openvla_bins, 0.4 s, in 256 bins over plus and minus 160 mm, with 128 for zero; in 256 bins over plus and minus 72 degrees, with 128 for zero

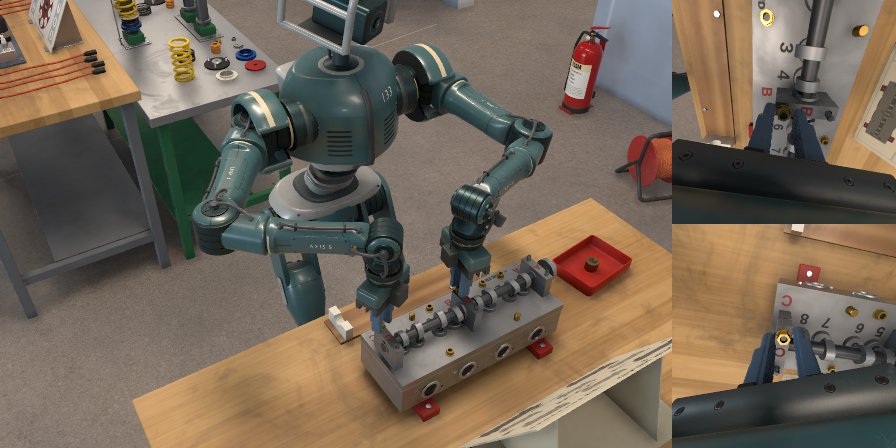R 88 187 1302, 2 76 64, 60 -52 61, 22. L 250 124 1373, 1 77 64, 39 59 -71, 22. Base. Camera 1162, -2 -77 -64

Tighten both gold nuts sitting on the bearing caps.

128 128 128 128 124 125 0 128 128 128 128 124 125 0 128 128 128
